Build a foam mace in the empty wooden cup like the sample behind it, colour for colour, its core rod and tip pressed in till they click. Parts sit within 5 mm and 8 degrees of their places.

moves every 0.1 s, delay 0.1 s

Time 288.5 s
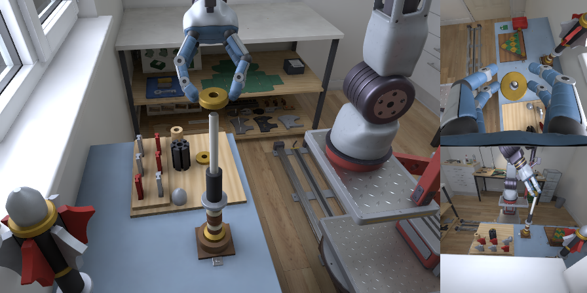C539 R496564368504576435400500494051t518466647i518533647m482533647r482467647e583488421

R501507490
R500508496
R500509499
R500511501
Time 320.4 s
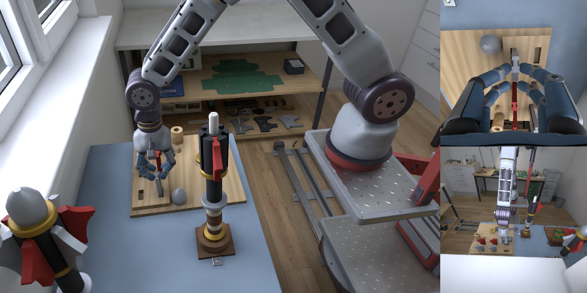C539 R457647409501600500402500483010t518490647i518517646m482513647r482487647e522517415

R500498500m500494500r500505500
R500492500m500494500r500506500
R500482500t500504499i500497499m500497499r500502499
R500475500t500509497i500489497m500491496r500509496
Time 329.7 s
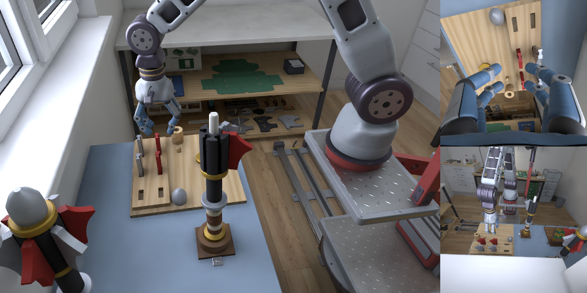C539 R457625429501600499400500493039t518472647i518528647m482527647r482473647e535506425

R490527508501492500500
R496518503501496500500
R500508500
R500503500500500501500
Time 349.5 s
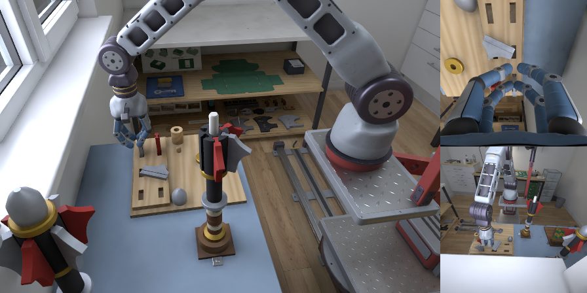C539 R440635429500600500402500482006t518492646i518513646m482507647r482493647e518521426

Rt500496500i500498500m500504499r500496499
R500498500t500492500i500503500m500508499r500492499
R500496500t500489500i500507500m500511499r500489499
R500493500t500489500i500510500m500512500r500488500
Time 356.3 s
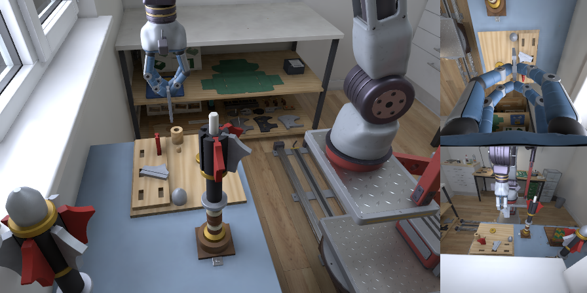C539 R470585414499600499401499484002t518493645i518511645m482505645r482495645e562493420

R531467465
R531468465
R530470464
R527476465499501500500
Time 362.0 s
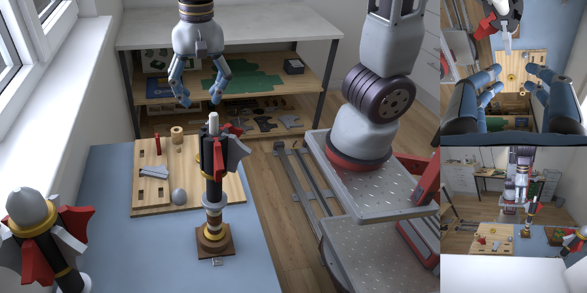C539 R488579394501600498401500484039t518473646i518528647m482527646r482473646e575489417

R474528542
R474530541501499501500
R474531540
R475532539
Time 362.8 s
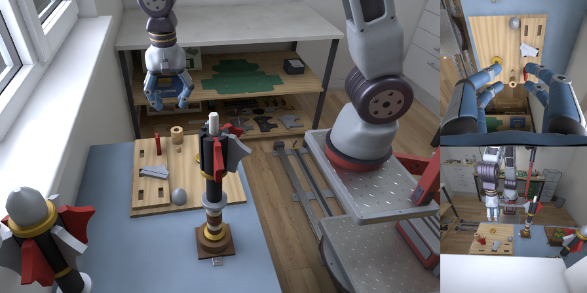C539 R466604429501600499401500483039t518473646i518527647m482527646r482473647e550498425

R475535536501500500500
R477536536
R478537534
R482537528
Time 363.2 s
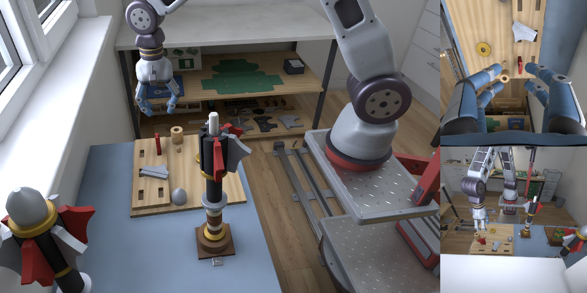C539 R456619444501600499401501483039t518473646i518527647m482527646r482473647e535507432

R486535520
R492527512
R497518505
R500508501
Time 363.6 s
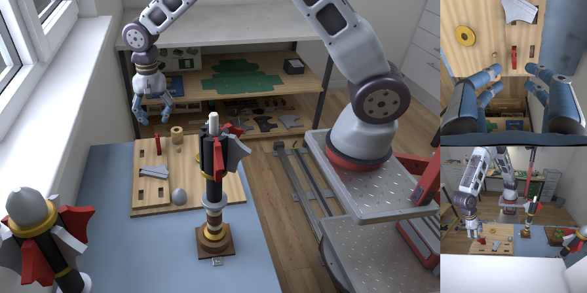C539 R450633454501600499401501483039t518473646i518527647m482527646r482473647e525516437

hold
R500500500
hold
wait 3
R500505500t500503500i500496500m500497500r500503500
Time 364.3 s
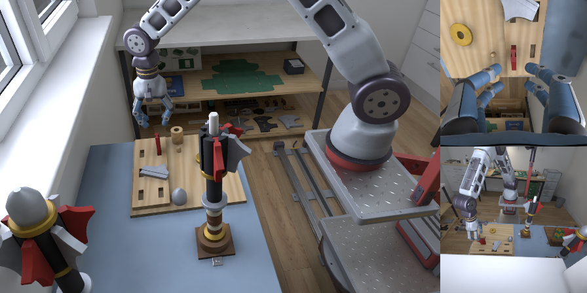C539 R450635454500600500401500483039t518473646i518527647m482527646r482473647e524517438

R500511500t500505500i500495500m500496500r500505500
R500517500i500495500m500496500
R500518500t500505500i500495500m500496500r500505500
R500518500t500504500i500495500m500496500r500505500
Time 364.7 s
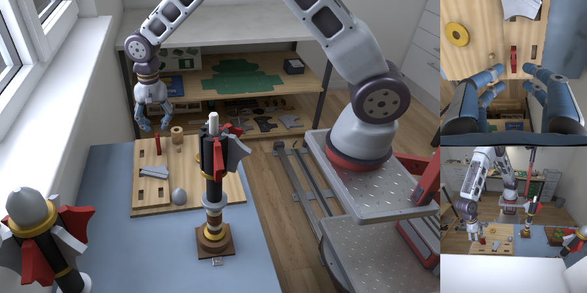C539 R450640454501600500401501483029t518478646i518523647m482524646r482477646e522518438

R500517500t500505500i500495500m500496500r500505500
R500513500t500504500i500495500m500496500r500505500
R500508500t500504500i500495500m500496500r500505500
R500504500t500504500i500495500m500496500r500505500
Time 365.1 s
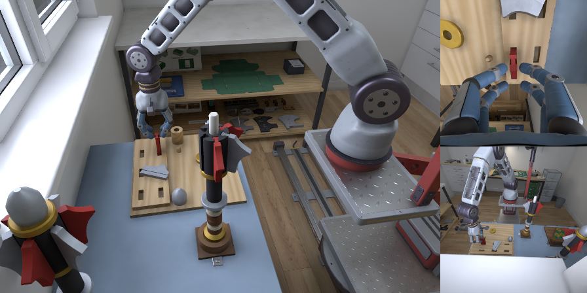C539 R450646454501600500401500483019t518483646i518517647m482520646r482482647e519522439

Rt500504500i500495500m500496500r500505500
Rt500504500i500495500m500496500r500505500
Rt500505500i500494500m500496500r500505500
Rt500499500i500499499m500496500r500505500
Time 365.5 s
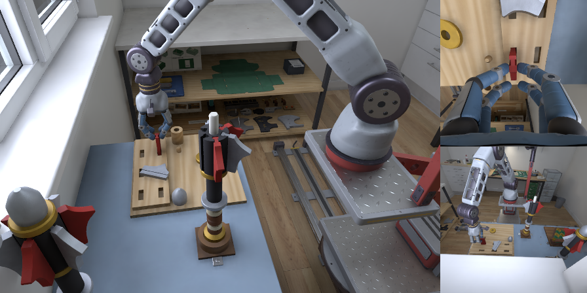C539 R450647454500600500401500483009t518487647i518512647m482515646r482489647e519522439

R500498500i500500499m500496500r500505500
R500495500m500496500r500505500
R500486500m500496500
R500477500m500496500
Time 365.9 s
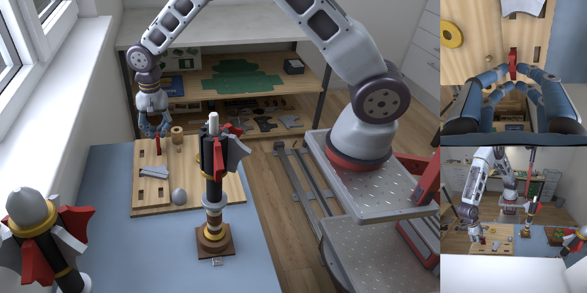C539 R450645454501600500401500483011t518486647i518512647m482510646r482494647e519522439

R499474500m500495500
R499478500t500501499i500499499m500499499r500502499
R500488500t500506498i500492497m500493497r500509496
Rt500511496i500485494m500486493r500516492
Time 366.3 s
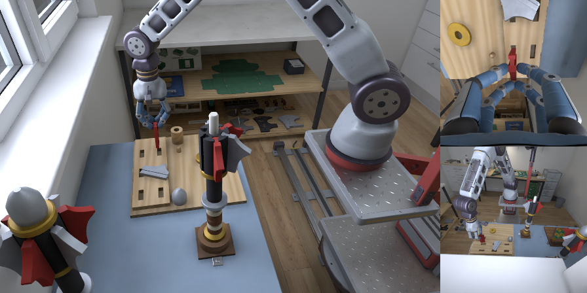C539 R449636454500600500401500483010t518486646i518512646m482508647r482495647e523517438

Rt500513495i500481492m500482491r500519490
R500500500
R500499500
R500494499i500485493
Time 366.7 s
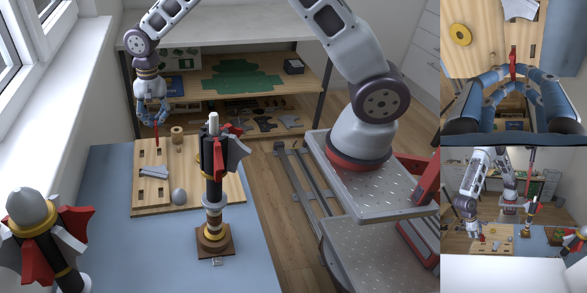C539 R450635454500600500401500483004t518489646i518509645m482507646r482497646e524517438

R501488498
R503476492500497500500
R505467485500494500500
R508460476500490500500
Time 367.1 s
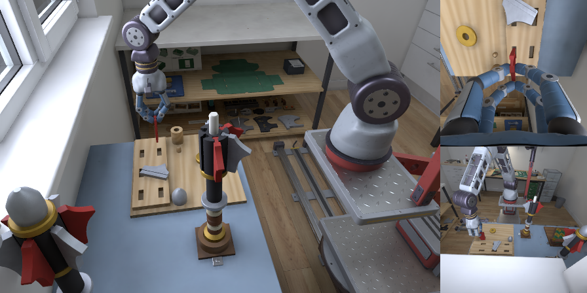C539 R450628452500600500402500480002t518490646i518508645m482507646r482497646e526514437

R510459469500487500500
R512458464500486499500
R513461462500486499500
R514463461499485499500
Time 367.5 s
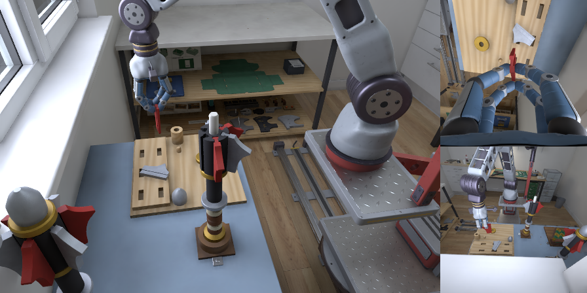C539 R455611438501600500407501463002t518490646i518508645m482507646r482497646e536506430

R515464460499484499500
R514465459500484499500
R514465459500485499500
R514465459499485499500
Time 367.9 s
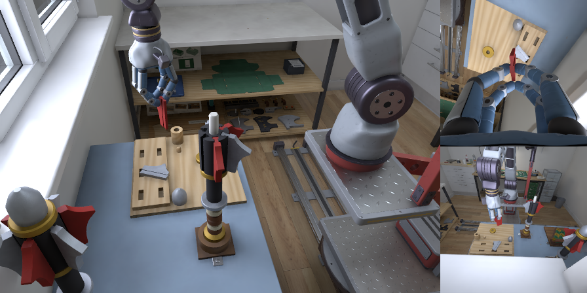C539 R461596421501600501418501443002t518490646i518508645m482507646r482497646e547499422

R515465459499485499500
R516466458500485499500
R516467458500485499500
R516467458500485499500
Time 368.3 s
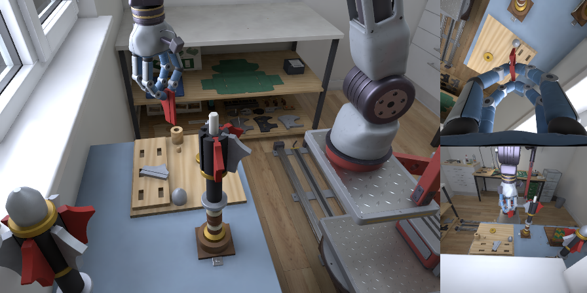C539 R467581404502600501433502426002t518490646i518508645m482507646r482497646e555495417

R516468458500485499500
R517469457499485499500
R519471457499485499500
R520476460500486499500
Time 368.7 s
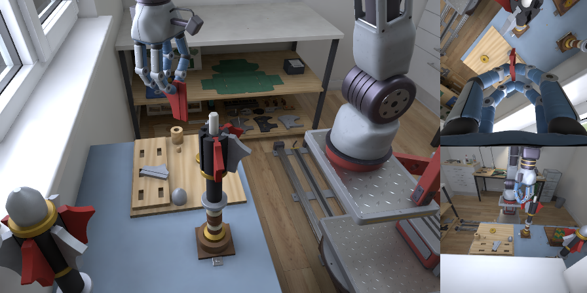C539 R474568386503600501450503413002t518490646i518508645m482507646r482497646e561493412

R519483466500488499500
R515493477500493499500
R511499487500497499500
R506502494
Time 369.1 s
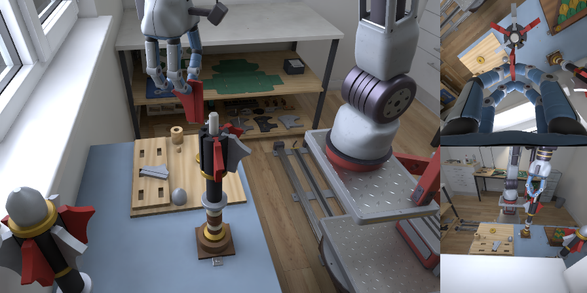C539 R482562373504600503463504407002t518490646i518508645m482507646r482497646e566492409

R502501499499499500500
hold
hold
hold
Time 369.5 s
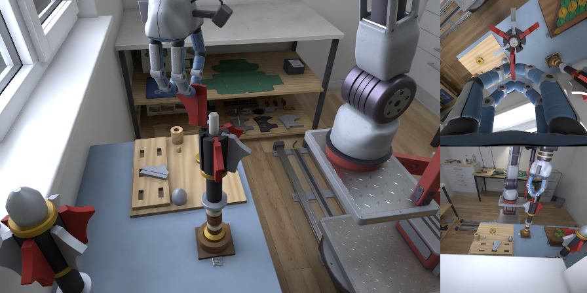C539 R483562372504600502465503407002t518490646i518508645m482507646r482497646e566492409

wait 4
R500496499
R500492499
R499488500
R498486501
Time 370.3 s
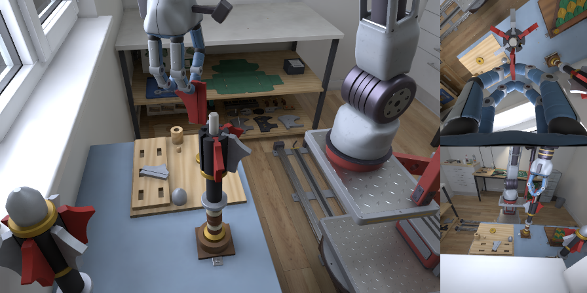C539 R483560372504600502464503407002t518490646i518508645m482507646r482497646e566492409

R497487501
R498490501
R499494501
hold
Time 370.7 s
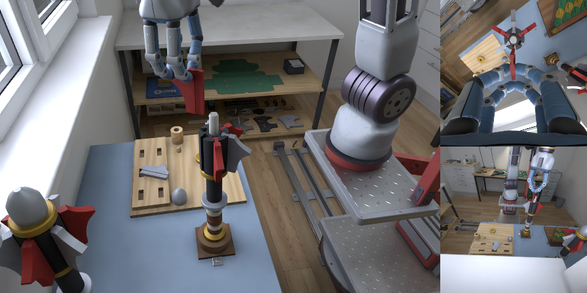C539 R482555373504600502464503407002t518490646i518508645m482507646r482497646e566492409

hold
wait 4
R501503499
R502506499500500499500
R502510499499500498500
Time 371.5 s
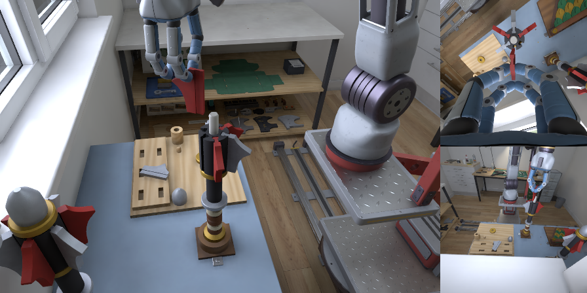C539 R482556373504600502464503407002t518490646i518508645m482507646r482497646e566492409

R501513499
R501512500
R501509500
hold
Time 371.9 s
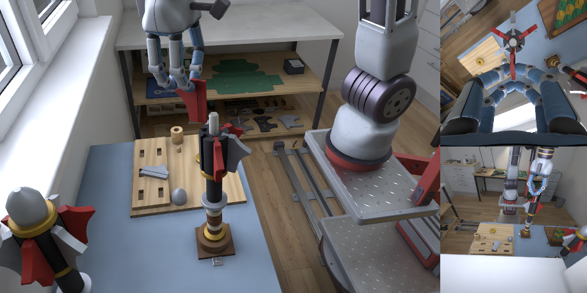C539 R483560372506600501465503407002t518490646i518508645m482507646r482497646e565492409

hold
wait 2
Rt500511495i500486494m500482491r500518490
hold
hold
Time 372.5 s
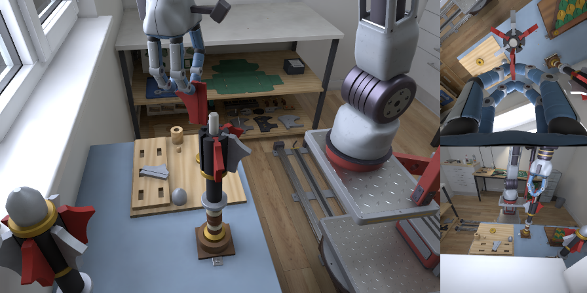C539 R483561372506600501465503407002t518490646i518508645m482507646r482497646e566492409

R499502499500499500500
R498505498500497500500
R499506498
R500505499
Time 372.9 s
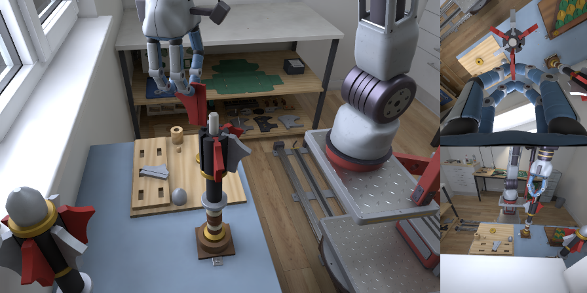C539 R482562372505600501466503406002t518490645i518508645m482507646r482497646e565492409

R500505500
R500507500
R500506500
R500504500
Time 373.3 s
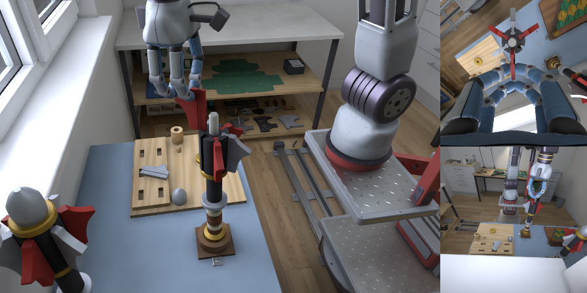C539 R482564372505600501467503406002t518490645i518508645m482507646r482497646e565492408

R500502500
hold
hold
hold
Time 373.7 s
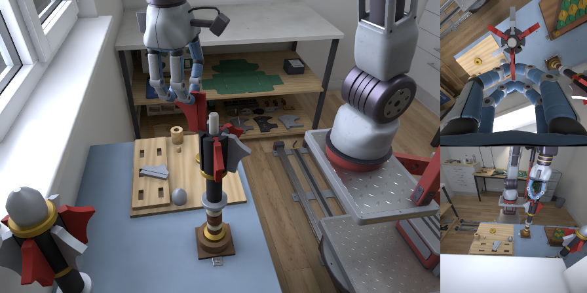C539 R482566372505600501467503406002t518490645i518508645m482507646r482497646e565493408

R501506500
R502515500
R501527500500501500500
R501536501500502500500
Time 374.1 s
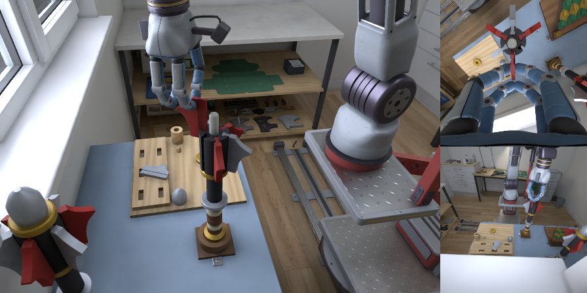C539 R483570372505600501467503406002t518490645i518508645m482507646r482497646e565493408

R500535502500502500500
R501527501
R500518500
R500511500
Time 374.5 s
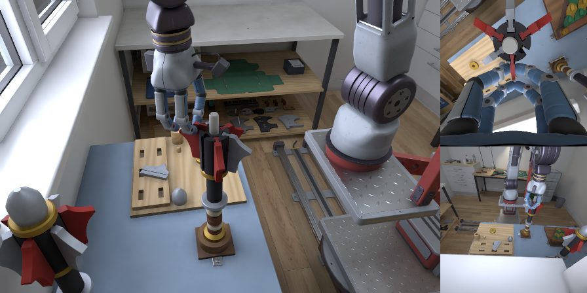C539 R483583372506600501465503406002t518490645i518508645m482507646r482497646e562493408

R499505501
hold
hold
hold
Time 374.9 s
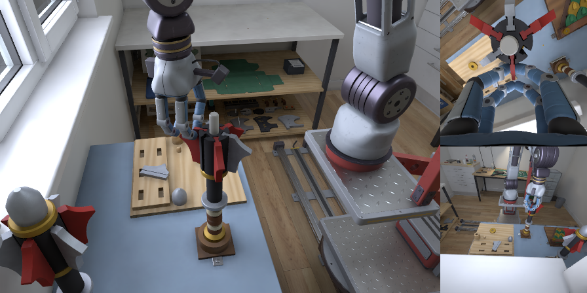C539 R483585372506600501465503406002t518490645i518508645m482507646r482497646e562494407

Rt500505498i500493497m500491496r500510496
R500501500t500500499i500499500m500499500r500501500
Rt500499500i500501500m500501500r500499500
hold
R500500500t500500499i500501500m500500499r500499499
R500499500t500499500m500501500
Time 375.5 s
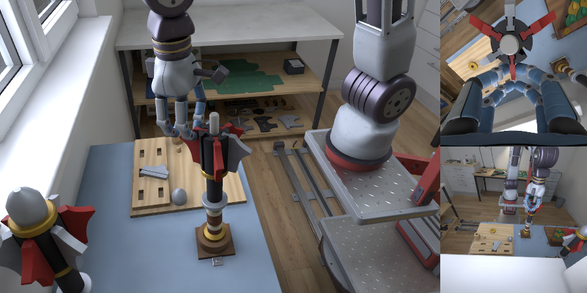C539 R483585372505600501465503406006t518488646i518510646m482509647r482495647e562494407

R500498500t500496500i500504500m500505500r500496500
R499497500t500490501i500510500m500510500r500489500
R498493500t500487500i500513500m500513500r500483500
R497487501500501500500t500488500i500513500m500513500r500483500
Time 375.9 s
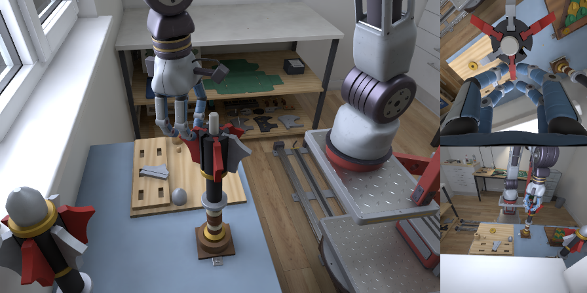C539 R482584372505600501465503406015t518483646i518514646m482513646r482491646e562494407

R494480503t500489500i500512500m500513500r500484500
R490478506t500490500i500512500m500512500r500487500
R484489513t500489500i500512500m500512500r500488500
R479506520499501500500t500489500i500512500m500512500r500488500
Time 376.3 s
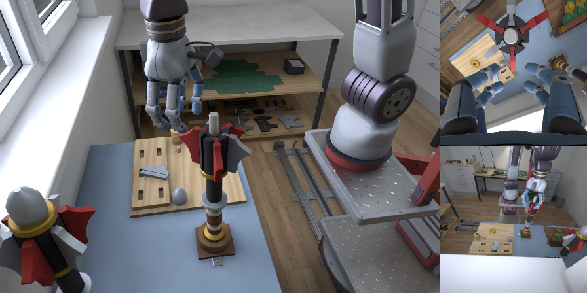C539 R480577373505600501464503407046t518468646i518530646m482529646r482471646e562494408

R476523527t500489500i500512500m500512500r500488500
R476532531t500492500m500509500r500490500
R478539533t500496500m500506500
R481542534500499501500t500500501
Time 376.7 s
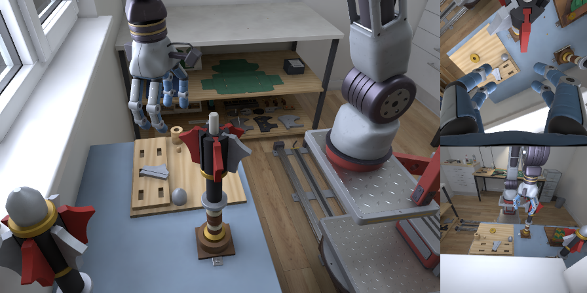C539 R471584384506600500463502407073t518454646i518543646m482543647r482457647e554496410

R485544534500498502500t500501500
R487544533501498502500t500501500
R488544532501497502500
R488545532500497502500
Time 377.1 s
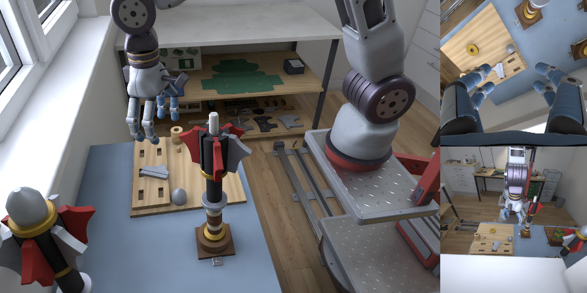C539 R464600396505600500465501406075t518454647i518545646m482545647r482455646e545500413

R490546532500497502500
R490547531501498502500
R490547529501498502500
R491548526500498502500
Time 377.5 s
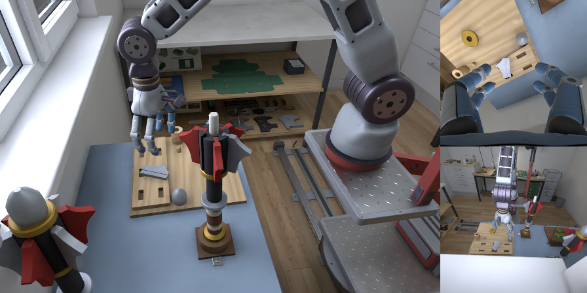C539 R459622412502600500469501405074t518454646i518545646m482545647r482455646e535506417

R493546521
R494541515500499501500
R496529508
R498518504
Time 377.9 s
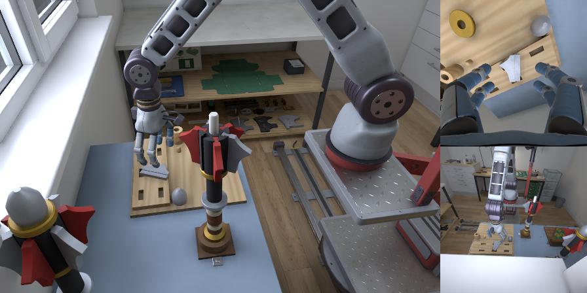C539 R456641421501600500471500404074t518454646i518545646m482545647r482455646e524514421

R500508501
hold
hold
R500500500
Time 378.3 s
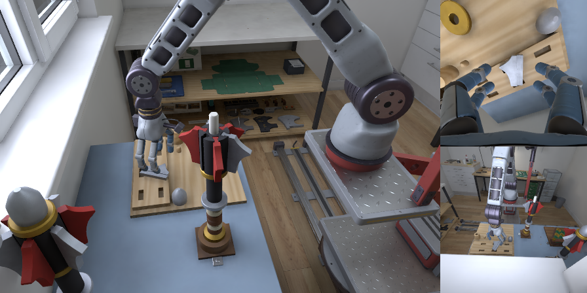C539 R455646422500600500471500404074t518454646i518545646m482545647r482455646e522517422

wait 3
R500505500t500504500i500496500m500496500r500504500
R500510499501500501500t500507500i500494500m500493500r500507500
R499515499t500510500m500490500r500510500
R499517499t500505500i500495500m500495500r500505500
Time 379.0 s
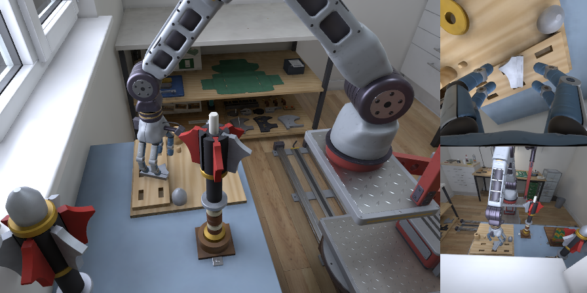C539 R455649421499600501471501404065t518460646i518541646m482541647r482459646e521518421

R499519500500499501500t500504500i500495500m500495500r500505500
R500518500t500501500i500498500m500498500r500502500
R500515500t500505499i500494500m500492499r500507499
R500511500t500501500i500499500m500499500r500501500
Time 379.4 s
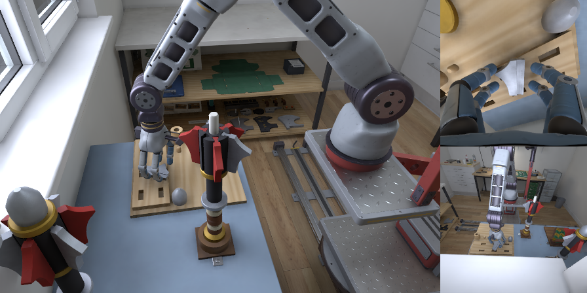C539 R455656421499600501472501404056t518464646i518537646m482535647r482465646e517522421

R500505500t500503500i500496500m500496500r500504500
R500501500t500499501i500500501m500502501r500498501
Rm500502500
Ri500501500r500498500
Rt500502500i500498500m500498500r500502500
